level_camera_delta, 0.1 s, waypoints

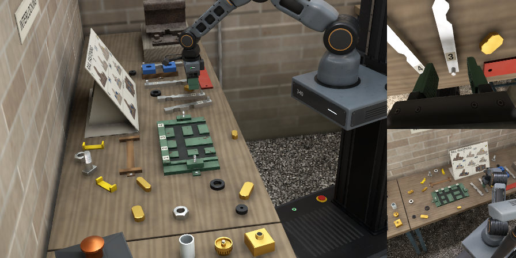R -40 808 1806, 1 100 2, -12 -2 99, 52. Base. Camera 874, -2 49 87, 100 4 0

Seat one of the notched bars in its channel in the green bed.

R486494499497502501503 B500500500
